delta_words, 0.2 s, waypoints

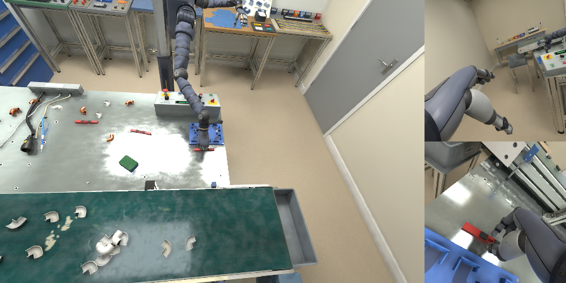R 75 986 604, 0 100 0, 8 0 -100, 6, tips 15 32 124, 16 61 125, 6 44 66, -10 42 59, -21 41 53. L 315 683 1686, -8 82 -57, -40 50 77, 96, tips 15 12 123, 21 -106 124, 4 -106 125, -13 -107 122, -28 -104 102. Base. Camera 1011, 11 83 55, 99 -13 0

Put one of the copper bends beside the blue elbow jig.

R left 20 up 36 away 8 tipaway 0 open 12t500492500i499508500m500500505r500499505l501498503 L right 0 tipaway 0i500500500m500500500 B500500500
